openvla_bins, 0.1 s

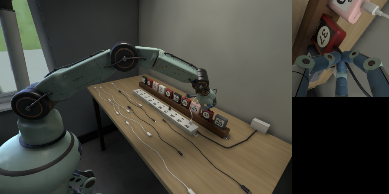R 364 53 804, 49 53 70, 65 -75 12, 1, tips 0 -7 145, 7 6 148, -6 6 148. Base. Camera 556, 3 -88 -48

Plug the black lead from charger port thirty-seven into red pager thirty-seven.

128 128 128 128 128 128 0 128 128 128 128 128 128 128 128 128 128 128 128
